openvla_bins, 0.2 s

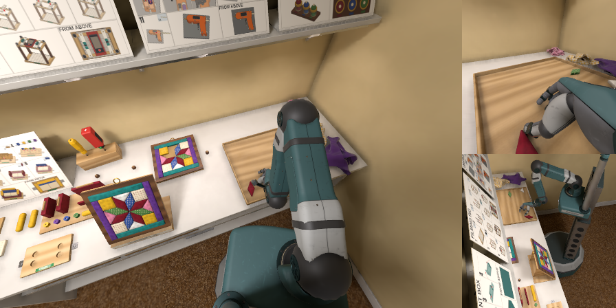R 132 116 937, -50 14 86, 59 -67 45, 30, tips 15 16 125, 15 78 125, 7 43 74. Base. Head 9 56. Camera 864, 0 -56 -83

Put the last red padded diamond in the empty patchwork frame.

127 123 117 129 127 128 80 128 128 128 128 128 128 128 128 128 128 128 128 128 128
